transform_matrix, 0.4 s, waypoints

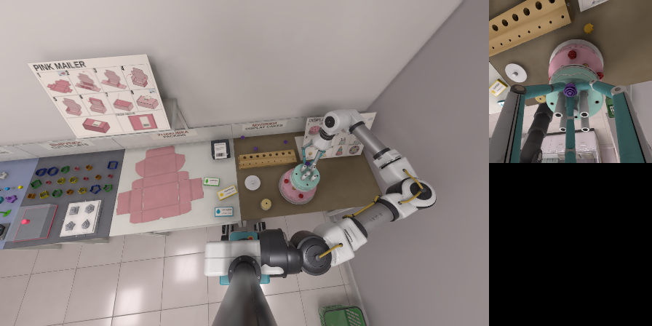R 437 -356 238, -22 13 -97, -69 -73 6, 20, tips 0 -16 198, 14 8 198, -14 8 199. Base. Camera 47 -12 1112, 42 -1 -91, -3 -100 -1
matrix: 0.694 -0.685 -0.221 0.437 -0.675 -0.726 0.131 -0.356 -0.250 0.058 -0.966 0.238; gripper: 0.020; thumb: 0.000 -0.016 0.198; index: 0.014 0.008 0.198; middle: -0.014 0.008 0.199
base: 0.000 0.000 0.000

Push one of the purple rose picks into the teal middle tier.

matrix: 0.693 -0.685 -0.223 0.435 -0.675 -0.726 0.131 -0.356 -0.252 0.060 -0.966 0.223; gripper: 0.005; thumb: 0.000 0.004 0.191; index: -0.011 -0.007 0.187; middle: 0.012 -0.008 0.187
